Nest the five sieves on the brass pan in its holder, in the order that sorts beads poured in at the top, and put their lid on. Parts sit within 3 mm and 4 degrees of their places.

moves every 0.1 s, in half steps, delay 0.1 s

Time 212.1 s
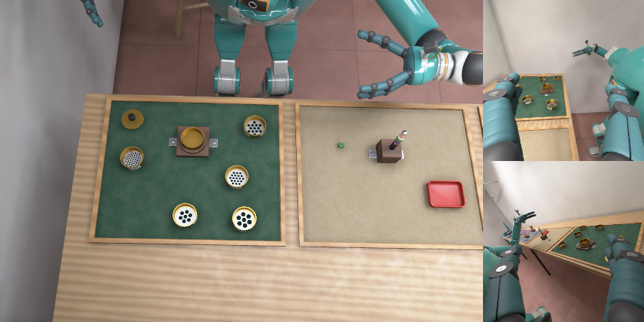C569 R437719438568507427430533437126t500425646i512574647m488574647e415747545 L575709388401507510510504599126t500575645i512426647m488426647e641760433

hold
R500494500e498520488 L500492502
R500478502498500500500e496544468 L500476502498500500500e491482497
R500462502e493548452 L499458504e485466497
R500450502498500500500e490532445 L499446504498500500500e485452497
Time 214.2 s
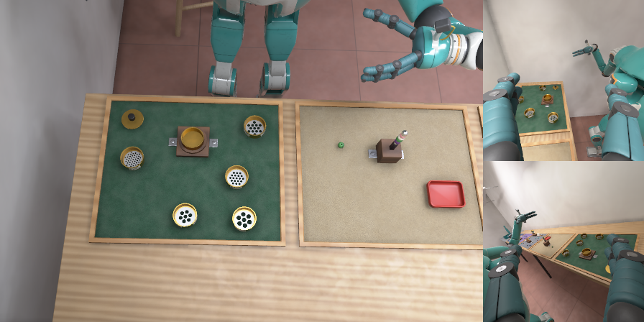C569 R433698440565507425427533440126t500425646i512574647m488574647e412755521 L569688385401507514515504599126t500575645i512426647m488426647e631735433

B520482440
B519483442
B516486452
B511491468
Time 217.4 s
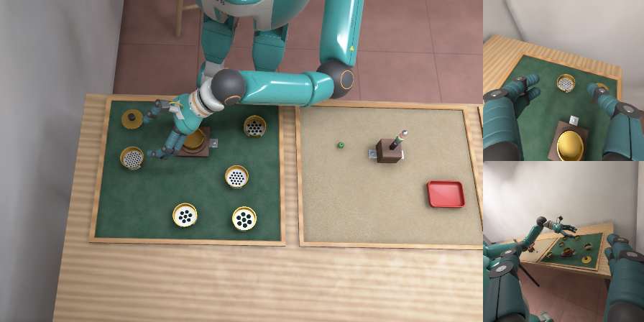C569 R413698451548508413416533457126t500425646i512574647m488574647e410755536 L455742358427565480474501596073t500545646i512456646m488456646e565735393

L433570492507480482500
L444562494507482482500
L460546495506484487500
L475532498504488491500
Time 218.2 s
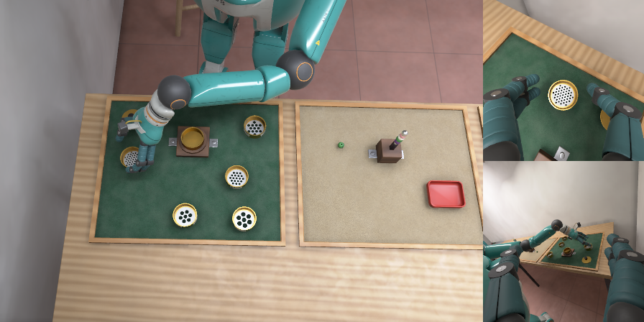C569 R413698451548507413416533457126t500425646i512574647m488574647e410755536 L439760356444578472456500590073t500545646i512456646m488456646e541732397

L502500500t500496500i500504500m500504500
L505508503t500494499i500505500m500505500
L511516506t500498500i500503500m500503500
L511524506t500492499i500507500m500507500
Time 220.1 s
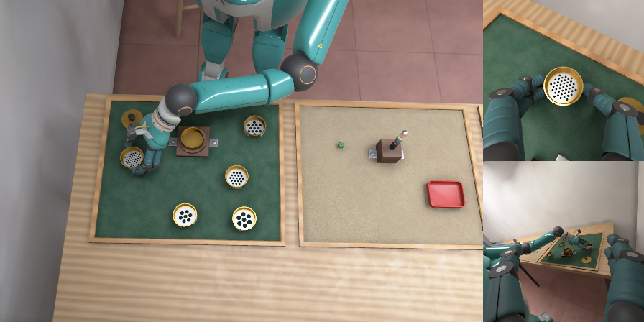C569 R413698451548507413416533457126t500425646i512574647m488574647e410755536 L442771357443578472456500590054t500536646i512465647m488466647e544737399

Lt500498500i500502500m500501500
Lt500494499i500504499m500503499
Lt500491498i500508498m500506499
L500498500t500490498
L500488500i500508499m500507499
L502474500e500496498
L511458502e505494495
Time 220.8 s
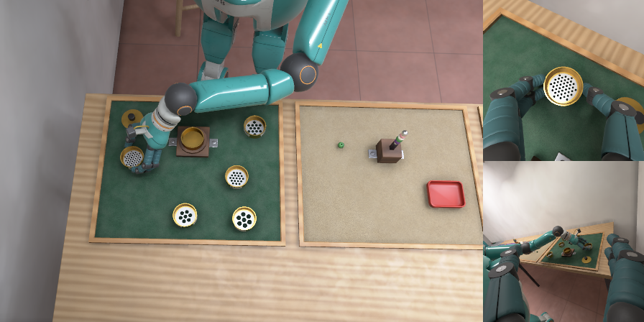C569 R413698451548507413416533457126t500425646i512574647m488574647e410755536 L442769357444578472456500590052t500535645i512466647m488467646e544737398

L522450508m500507499
L548456516
L571472524
L578486525
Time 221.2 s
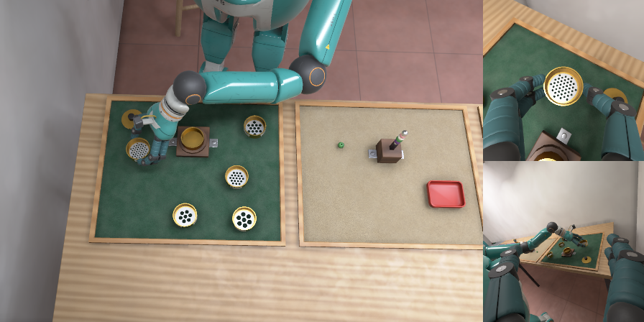C569 R412698451548507413416533457126t500425646i512574647m488574647e410755536 L449760360444578472456500590052t500535645i512466647m488467646e549737396

L567494523
L550500517
L535500512
L518498507
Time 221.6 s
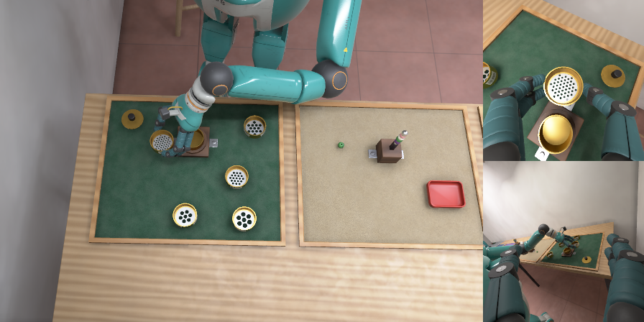C569 R413698451548507413416533457126t500425646i512574647m488574647e410755536 L463759364443578472456500590052t500535645i512466647m488467646e563741396

hold
hold
hold
L526502508e519514507
L552502517
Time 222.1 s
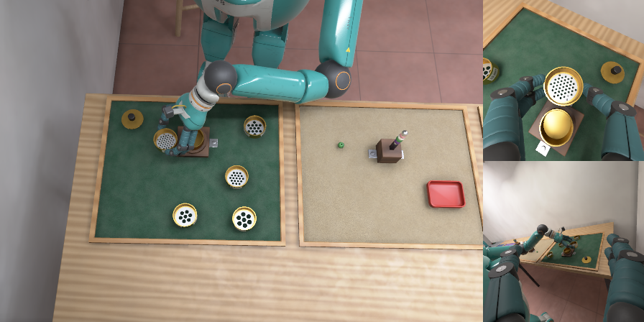C569 R413698451548507413416533457126t500425646i512574647m488574647e410755536 L464759364444578472456500590052t500535645i512466647m488467646e565741396

L563504521
L558504520
L543508515
L526510510
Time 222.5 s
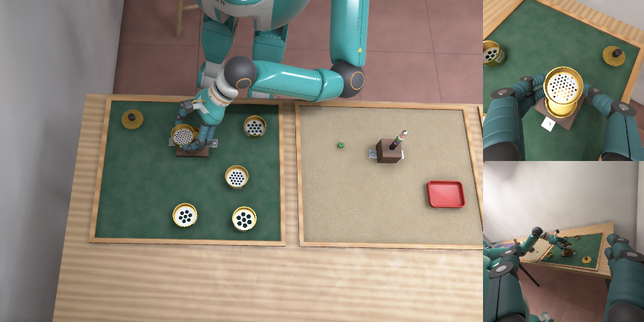C569 R413698451548507413416533457126t500425646i512574647m488574647e410755536 L476759368443578472456500590052t500535645i512466647m488467646e576745399

L513512506
L507512503
L502512502
L500512500
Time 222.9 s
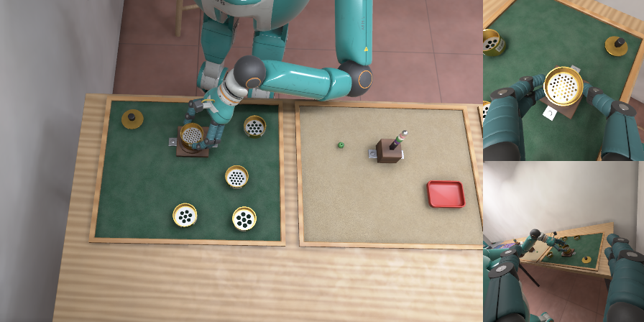C569 R413698451548507413416533457126t500425646i512574647m488574647e410755536 L480762370443578472456500590052t500535645i512466647m488467646e580746400

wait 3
Lt500495499i500504499m500503499
Lt500499500i500501500m500501500
L500498500t500502500i500498500m500498500
L500496500t500503500i500497500m500497500
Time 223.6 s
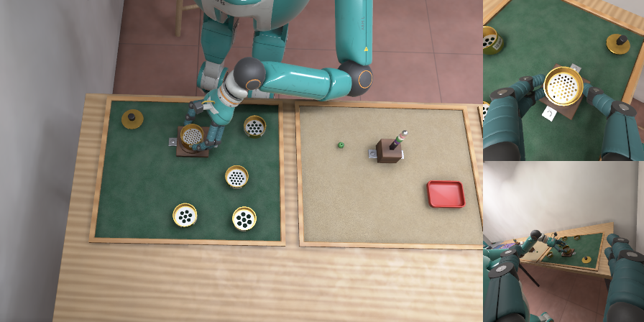C569 R413698451548507413416533457126t500425646i512574647m488574647e410755536 L480763370443578472456500590053t500535645i512465647m488466646e581747401

L500486500t500504500i500496500m500496500
L504476497t500508500i500492500m500492500
L514462487t500508500m500492500
L528454473502500498500i500494500m500493500e512476486
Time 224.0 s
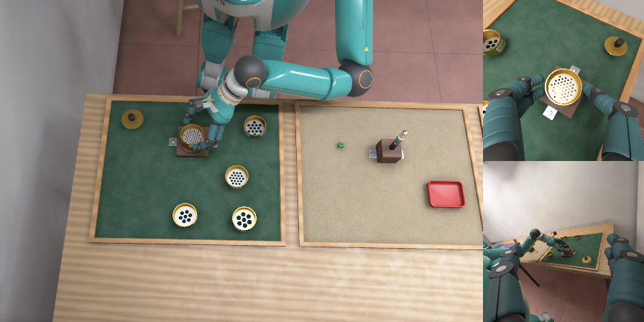C569 R413698451548507413416533457126t500425646i512574647m488574647e410755536 L480760370444578472456500590061t500540645i512461647m488462646e581745400

L550462452e528476489
L568480439t500501500e548478495
L577500431e555482502
L577510431500500498500e552486509
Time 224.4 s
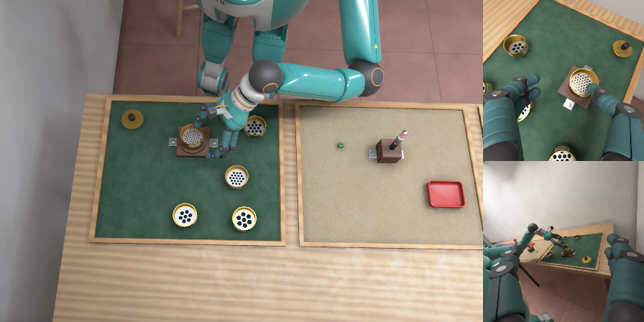C569 R413698451548507413416533457126t500425646i512574647m488574647e410755536 L490753360444579473456500590073t500546645i512456647m488456646e587740397

L568524439e543494511
L554532450e532500510
L537534467e520506511
L523524480502500500500
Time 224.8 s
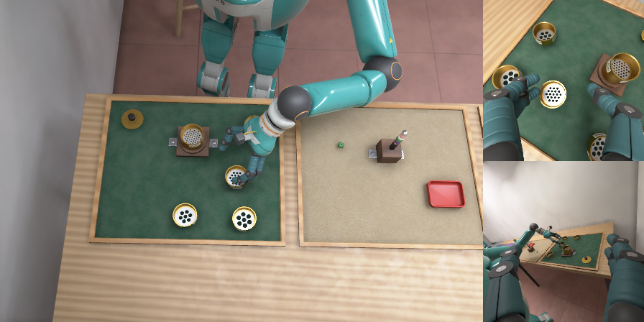C569 R413698451548507413416533457126t500425646i512574647m488574647e410755536 L505758347445579473456500590073t500546645i512456647m488456646e596739399

L512514490
hold
hold
L500516502t500496500i500504500m500504500
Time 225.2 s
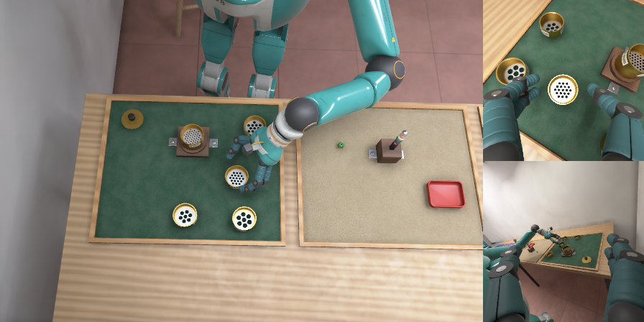C569 R413698451548507413416533457126t500425646i512574647m488574647e410755536 L508761344445579474456499590073t500546645i512456647m488456646e598739400

L502530502t500495500i500505500m500505500
L502536502t500495500m500505500
L500534500t500498500i500501500m500501500
L500526500t500495500i500504500m500504500
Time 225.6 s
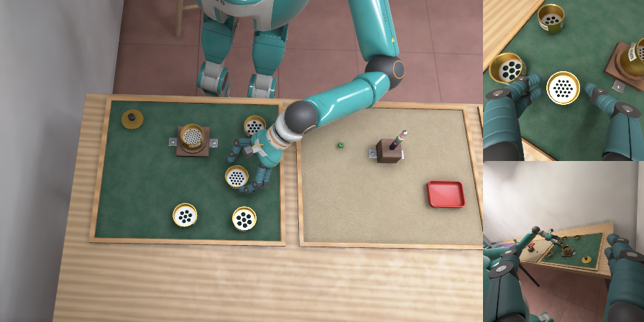C569 R413698451548507413416533457126t500425646i512574647m488574647e410755536 L508766345445579474456499590065t500542645i512459647m488459646e598741402

L500516500t500498500i500501500m500501500
L500508500t500495500i500504500m500504500
Lt500501500i500501500m500501500
Lm500500501
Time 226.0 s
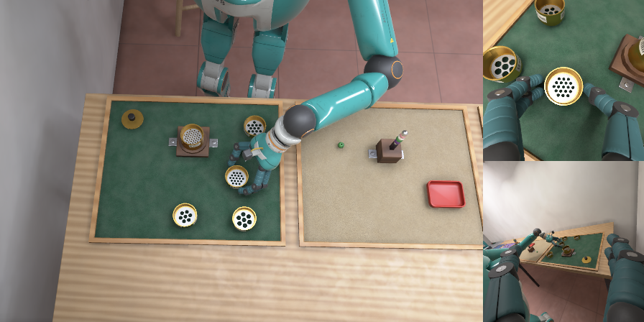C569 R413698451548507413416533457126t500425646i512574647m488574647e410755536 L508770344445579474456499590060t500538645i512461647m488462647e598743403

Li500499500m500499500
Lt500495500i500504500m500504500
L500502500t500495500i500505500
Lt500495500m500505500
L500502500t500501500i500505500m500505500
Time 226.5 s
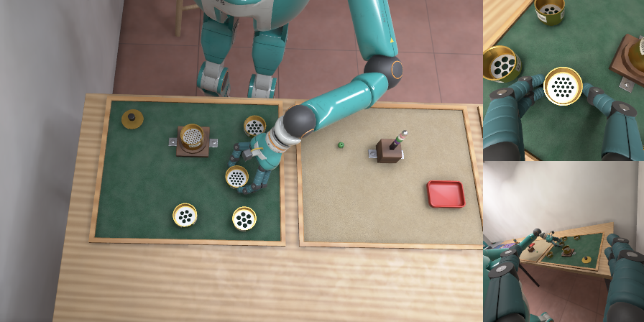C569 R413698451548507413416533457126t500425646i512574647m488574647e410755536 L508770344445579474456499590054t500536646i512465647m488465647e598743403

Lt500499500i500501500m500501500
L500502500500500498500t500495499i500503499m500502499
Lt500491498i500505499m500504499
Lt500489498i500507499m500506499
L500498500
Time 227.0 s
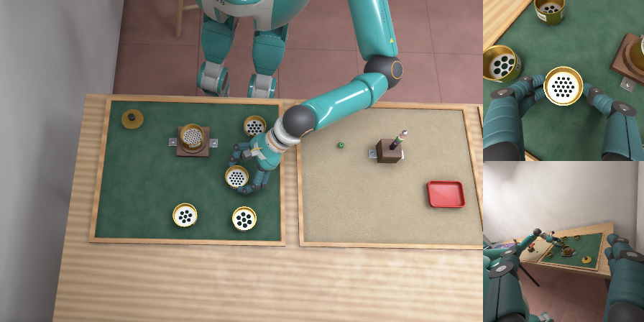C569 R413698451548507413416533457126t500425646i512574647m488574647e410755536 L508771345446580474456500590052t500535645i512466647m488466646e598743403

L500488500i500508499m500507499
L498472502
L495452505
L490440514e494484487
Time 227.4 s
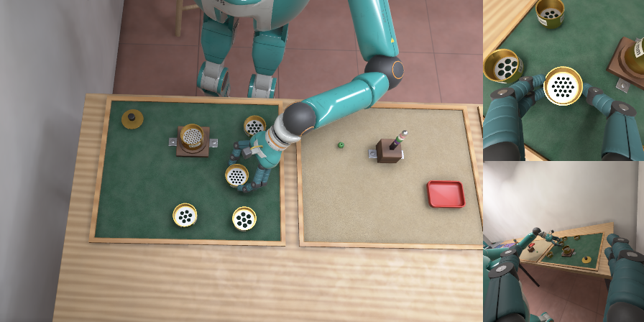C569 R413698451548507413416533457126t500425646i512574647m488574647e410755536 L508767345446580474456500590052t500535645i512466647m488466646e598742402

L476438537
L460448558
L453466565
L456484563
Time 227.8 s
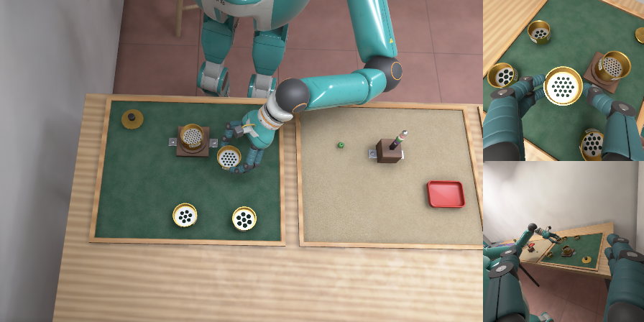C569 R413698451548507413416533457126t500425646i512574647m488574647e410755536 L502755354446580473456500590052t500535645i512466647m488466646e596739399

L466494549500500502500
L477498533
L489500516
hold
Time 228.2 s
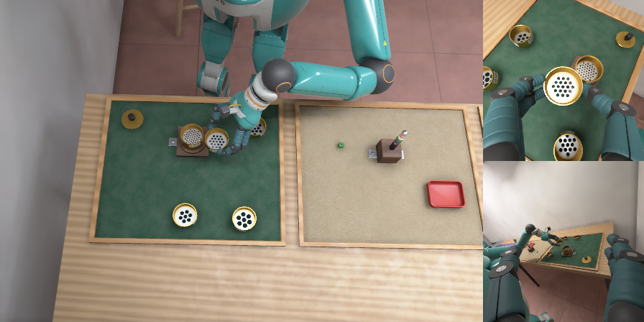C569 R413698451548507413416533457126t500425646i512574647m488574647e410755536 L495754363445579473456500590052t500535645i512466647m488466646e592740399

hold
L475500510
L451502521
L439504525e446510493
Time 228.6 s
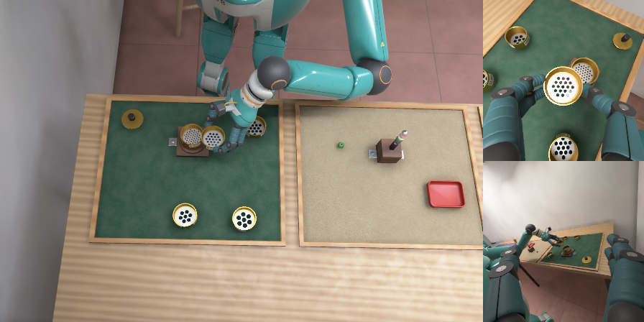C569 R413698451548507413416533457126t500425646i512574647m488574647e410755536 L492754365445579474456500590052t500535645i512466647m488466646e590740398

L443506524e449512497
L459508520
L473508511
L487510504
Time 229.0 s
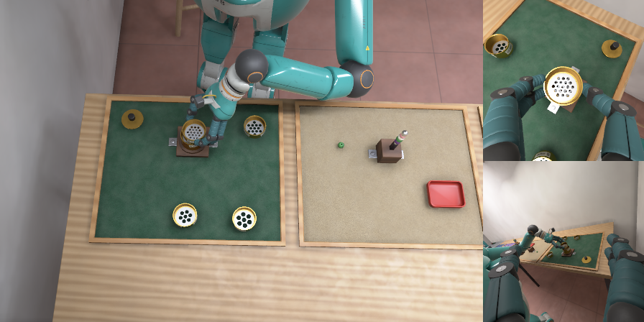C569 R413698451548507413416533457126t500425646i512574647m488574647e410755536 L481755370446580473456500590052t500535645i512466647m488466646e580742397

L494512503
L498512500
L500510498
L500506500
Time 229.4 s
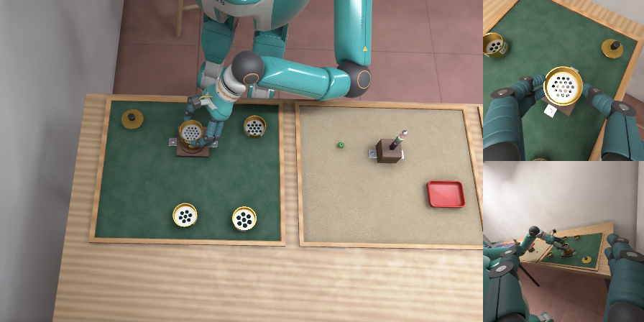C569 R413698451548507413416533457126t500425646i512574647m488574647e410755536 L480758370445579473456500590052t500535645i512466647m488466646e578743398

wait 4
Lt500495500i500504500m500503500
L500498498t500499500i500501500m500501500
Lt500501500i500498500m500498500
L500496500t500503500i500497500m500497500
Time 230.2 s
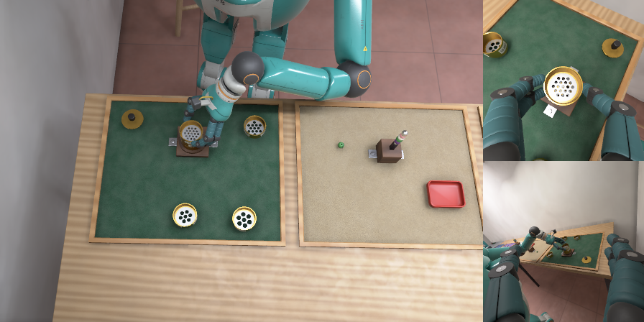C569 R413698451548507413416533457126t500425646i512574647m488574647e410755536 L480758370445579473456500590053t500535646i512465647m488466647e578744398

L502486500500504500500t500504500i500496500m500496500
L508476501500506500500t500508500i500492500m500492500
L525470506500510498500t500508500m500492500
L547468512502512498500i500494500
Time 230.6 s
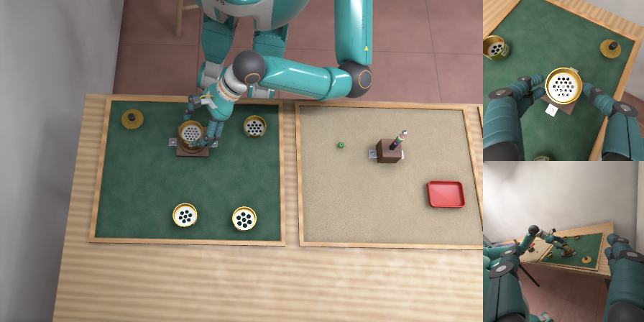C569 R413698451548507413416533457126t500425646i512574647m488574647e410755536 L480755370445580475458500591061t500540646i512461647m488462647e579742397

L574486517502514498500e567498512
L593510522502516498500e591510532
L602524524500516500500e601510545
L600528525500514500500e603506551
